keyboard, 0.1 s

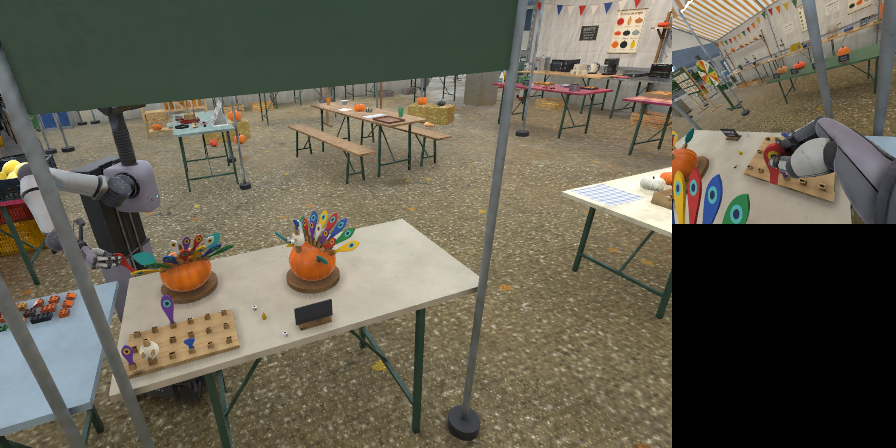R -770 642 1139, 82 39 42, 39 15 -91, 0, tips 12 34 105, 20 44 106, 4 47 105, -9 35 47. Base. Camera 936, -2 43 90, 100 5 0

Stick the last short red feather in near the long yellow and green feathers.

> a6 f4 w25 i2 l3
